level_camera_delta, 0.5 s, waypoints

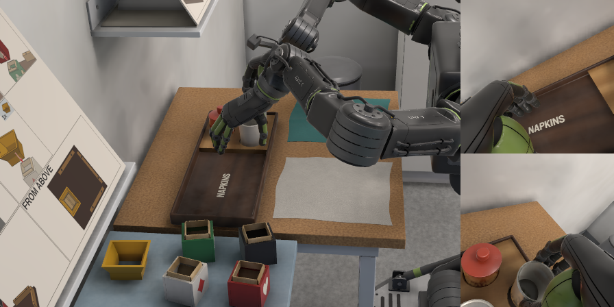R 9 849 1653, -24 96 -12, -43 0 90, 49, tips 16 14 124, 21 78 126, 4 79 125, -12 72 122, -28 73 109. L -25 832 1420, -1 100 9, 100 1 2, 73, tips 15 -3 124, 21 -90 126, 3 -91 125, -12 -91 122, -27 -91 109. Base. Camera 937, -3 52 85, 100 6 0

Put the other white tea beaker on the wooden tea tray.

R500512498500500500485t499517498i500489498m500494498r500500500l500500500 L499501499500499500499t500501500i500499500m500500500r500500500l500499500 B500500500
